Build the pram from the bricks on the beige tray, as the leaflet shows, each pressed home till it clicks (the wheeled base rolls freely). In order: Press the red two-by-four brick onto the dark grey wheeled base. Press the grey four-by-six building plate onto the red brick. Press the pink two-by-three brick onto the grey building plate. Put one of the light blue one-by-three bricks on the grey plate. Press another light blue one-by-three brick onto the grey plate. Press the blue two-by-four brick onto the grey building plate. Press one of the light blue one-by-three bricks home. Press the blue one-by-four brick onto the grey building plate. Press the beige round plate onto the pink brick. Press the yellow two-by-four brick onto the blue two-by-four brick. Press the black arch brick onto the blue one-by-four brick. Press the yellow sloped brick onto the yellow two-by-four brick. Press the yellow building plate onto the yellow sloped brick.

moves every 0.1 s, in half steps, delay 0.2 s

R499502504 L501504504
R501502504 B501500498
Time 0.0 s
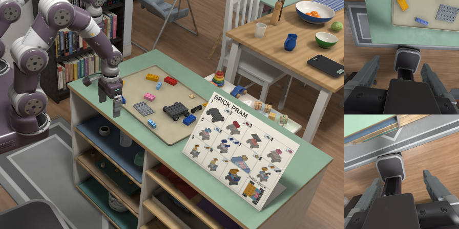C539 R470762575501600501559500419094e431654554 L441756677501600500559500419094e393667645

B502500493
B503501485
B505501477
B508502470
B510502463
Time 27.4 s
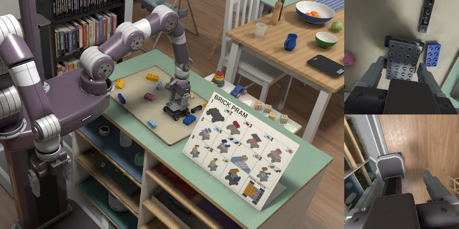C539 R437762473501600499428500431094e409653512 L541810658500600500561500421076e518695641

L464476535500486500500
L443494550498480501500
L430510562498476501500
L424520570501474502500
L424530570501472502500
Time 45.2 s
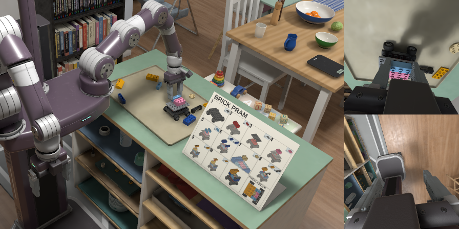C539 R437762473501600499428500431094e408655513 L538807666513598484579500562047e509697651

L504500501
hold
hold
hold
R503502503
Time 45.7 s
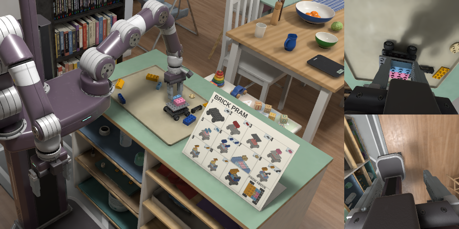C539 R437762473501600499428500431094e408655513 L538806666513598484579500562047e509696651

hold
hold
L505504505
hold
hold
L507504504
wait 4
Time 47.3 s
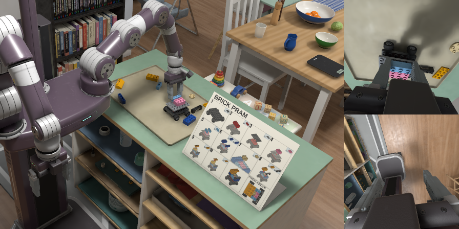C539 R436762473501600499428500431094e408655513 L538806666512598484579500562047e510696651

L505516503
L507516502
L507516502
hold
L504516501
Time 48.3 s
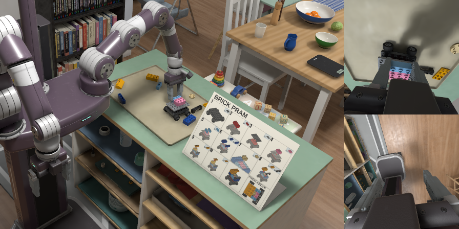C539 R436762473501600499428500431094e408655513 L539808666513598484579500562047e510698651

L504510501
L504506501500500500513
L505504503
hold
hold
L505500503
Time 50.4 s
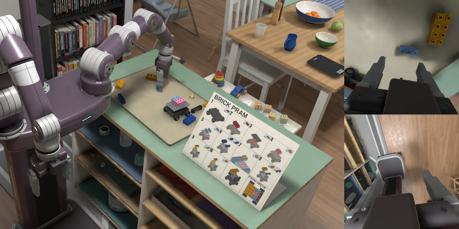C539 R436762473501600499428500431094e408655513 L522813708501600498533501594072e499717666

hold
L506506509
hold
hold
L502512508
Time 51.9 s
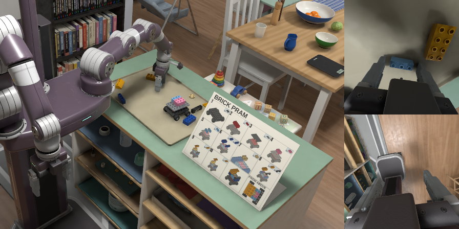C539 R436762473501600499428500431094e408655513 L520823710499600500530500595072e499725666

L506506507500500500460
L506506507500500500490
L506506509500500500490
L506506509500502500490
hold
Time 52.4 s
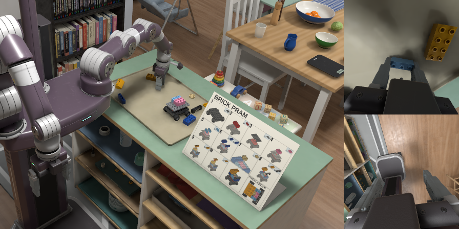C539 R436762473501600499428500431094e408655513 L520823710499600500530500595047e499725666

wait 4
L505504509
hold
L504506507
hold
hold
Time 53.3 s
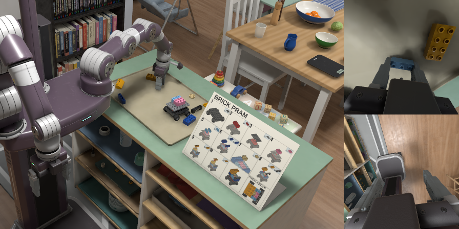C539 R436762473501600499428500431094e408655513 L520823710499600501531500595047e499725666

L506496507
L509484504
L515470486498506501500
L522462465498512501500
L532458442498518501500
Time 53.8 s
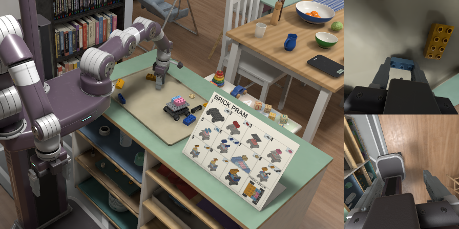C539 R436762473501600499428500431094e408655513 L521820709500600501531499595047e500720666

L542458425498524501500
L546460415499526502500
L547462413499528502500
L549462410496528501500
L547462411496528501500
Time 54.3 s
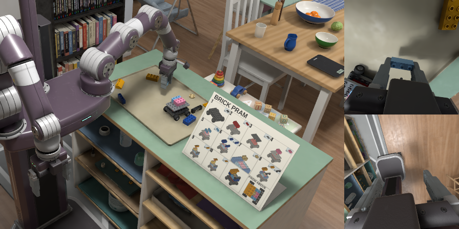C539 R436762473501600499428500431094e408655513 L530808690499600502549499587047e507701655

L549468410498528501500
L548474408498528501500
L549484410496528501500
L546494417496526501500
L536508434498520501500
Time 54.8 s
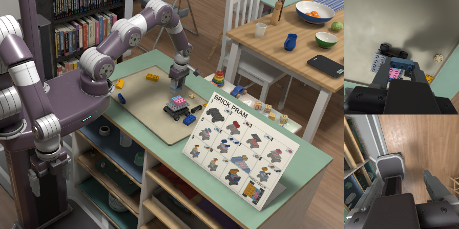C539 R437762473501600499428500431094e408655513 L541799666499600502569500572047e515690641

L525516456498514499500
L515520479498508499500
L509518495
hold
L503506505
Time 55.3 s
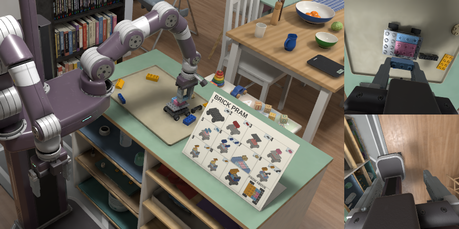C539 R437762473501600499428500431094e408655513 L548801653499600500578501562047e519691635

hold
hold
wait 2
L505504505
hold
hold
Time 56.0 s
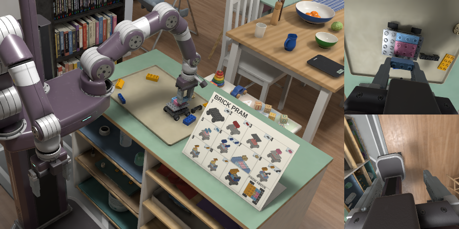C539 R437762473501600499428500431094e408655513 L548801653499600500578500562047e519691635

hold
L505512505
L505520505502500499500
L505526505
L503526505
L503522505
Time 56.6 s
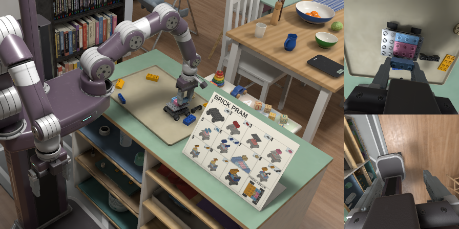C539 R437762473501600499428500431094e408655513 L548804653499600501578500562047e520693635

L502516506
L502510506
hold
hold
L503510503
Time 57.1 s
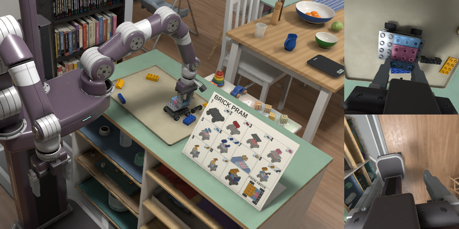C539 R437762473501600499428500431094e408655513 L548807654500600501578500562047e521696636

L503516503
L505516503
L503518503
L503520503
L503520503
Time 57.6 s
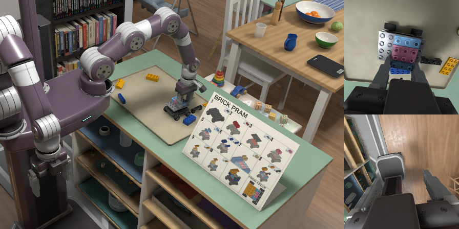C539 R436762473501600499428500431094e408655513 L548808654500600502578499562047e521697636

hold
hold
hold
L503508503
L503504503498500501513
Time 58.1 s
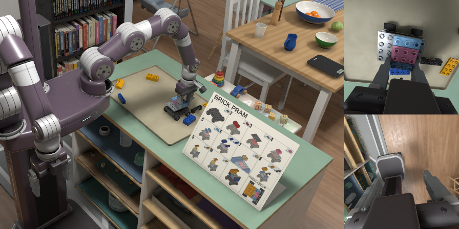C539 R436762473501600499428500431094e408655513 L548809654500600501578499562047e521697636

hold
hold
hold
L503500503
L503494503
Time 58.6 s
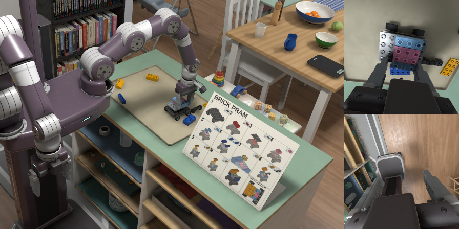C539 R437762473501600499428500431094e408655513 L548809654499600501578500562060e521697636

L505486503
L510476499500496500500
L516476491500490500528
L527498478500482500500
L537526469500476500500
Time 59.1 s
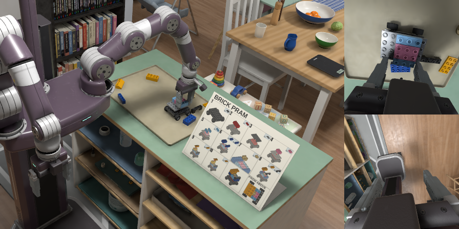C539 R437762473501600499428500431094e408655513 L549804653500600501577500564060e521693635

L537552469498476501500
L533562477498480501500
L522550488500488500500
L512532497
L504516501
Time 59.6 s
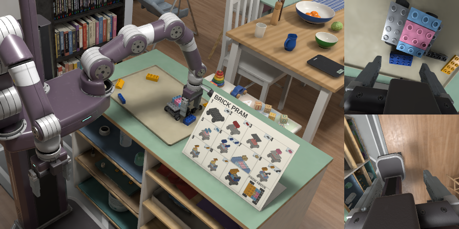C539 R437762473501600499428500431094e408655513 L557813646499600500564501577088e527703631

L503508503499500498500
hold
hold
L505512503
L505520503
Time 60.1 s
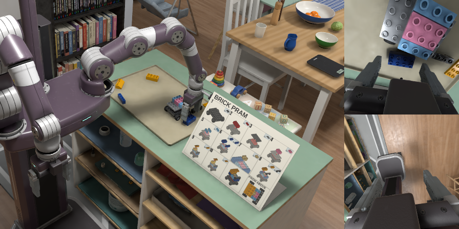C539 R437762473501600499428500431094e408655513 L557815645500600500563500577088e527704631

L505532503
L505536505
L503532505
L503522505
hold
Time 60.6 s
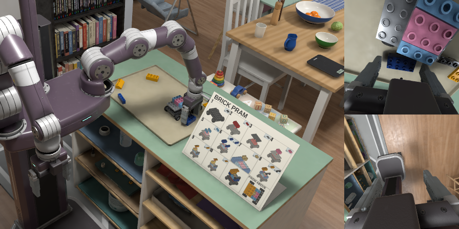C539 R437762473501600499428500431094e408655513 L557821645500600500563500577088e528709631

hold
L505504503500500500460
L505504503500500500460
L505504505500500500460
L503504505500500500460
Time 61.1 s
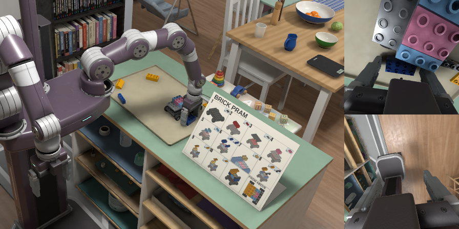C539 R437762473501600499428500431094e408655513 L557823645500600500563500577073e529710631

L503506503500500500490
L503504503500500500490
L505504505500500500490
hold
hold
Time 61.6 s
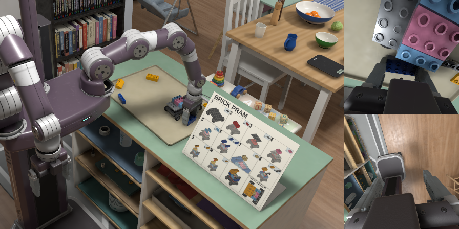C539 R437762473501600499428500431094e408655513 L557823645500600500563500577063e529710631

L503504503
hold
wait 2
L503496505
L503482505500502500500
L500460506501512502500
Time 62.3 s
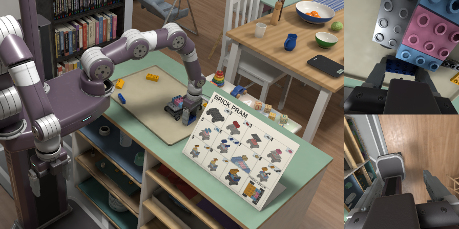C539 R437762473501600499428500431094e408655513 L557822645500600500563500577063e528710631

L494440508499524502500
L488426509498538501500
L482424511498548501500
L481434513499554502500
L479450514499554502500
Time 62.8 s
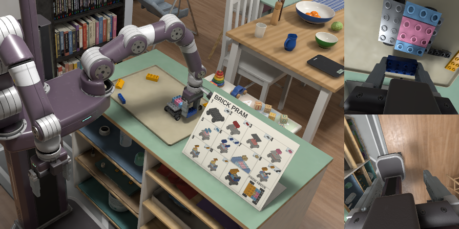C539 R437762473501600499428500431094e408655513 L555808646501600501578499562063e523695631

L479472514499556502500
L481490513501556502500
L481500513501556502500
L481500513498556501500
L478502512498556501500
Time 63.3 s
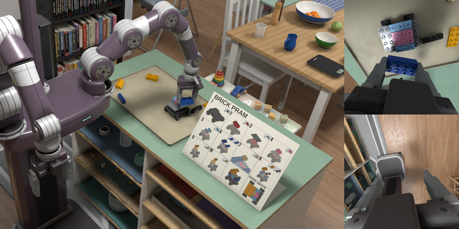C539 R437762473501600499428500431094e408655513 L549798649500600501599500517063e518687631

L479502514500554500500
L481502513501554502500
L481502513501556502500
L481504513498556501500
L481504513498554501500
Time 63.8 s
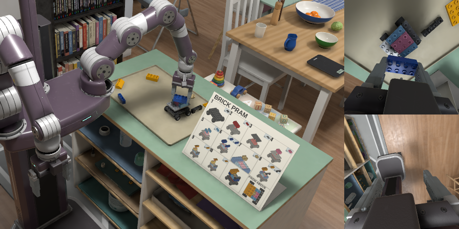C539 R437762473501600499428500431094e408655513 L542797651500600501594500467063e515685634

L481504513500552500500
L482506511501548502500
L486514508501538502500
L494520508500526500500
L498520507500514500500
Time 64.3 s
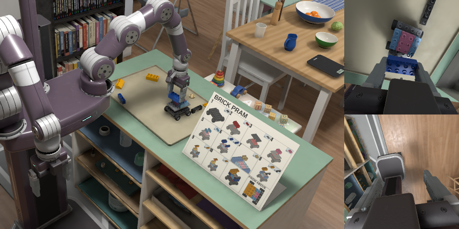C539 R436762473501600499428500431094e408655513 L537798653500600500569501428063e513685636

L502516506
L503512503
hold
hold
hold
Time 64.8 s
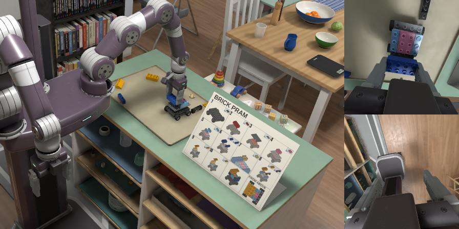C539 R437762473501600499428500431094e408655513 L536801653500600501562501422063e514687637

L506508507
L508516508
L508524506
L505528505499500498500
L505524505
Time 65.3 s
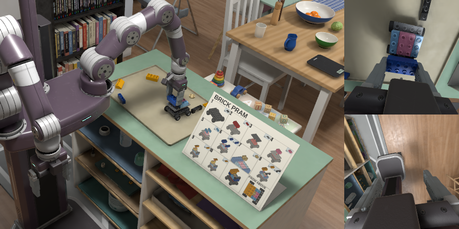C539 R437762473501600499428500431094e408655513 L536804654499600500562501422063e515689638

L503518505
hold
hold
hold
L505504503
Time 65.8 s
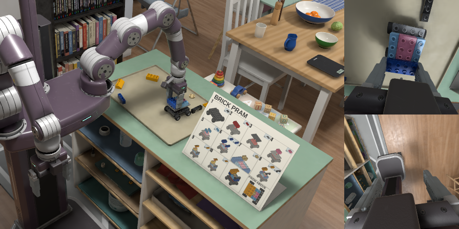C539 R437762473501600499428500431094e408655513 L536807654500600500562500422063e516691639

L505506503
L505510503
L503516503
L503520503
L501524502
L501530502
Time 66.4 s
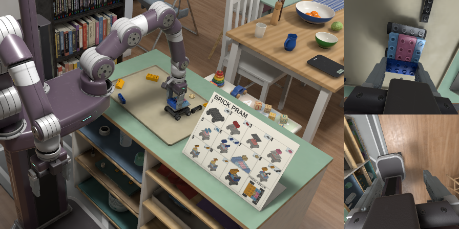C539 R436762473501600499428500431094e408655513 L537808654501600501562500422063e516692639

L501532502499500502500
L501528502
hold
hold
L498516501
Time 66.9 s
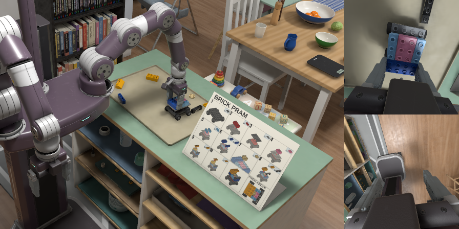C539 R436762473501600499428500431094e408655513 L537809655501600501562500422063e517693639

L498506501499500502513
L500504500
hold
hold
L501500504
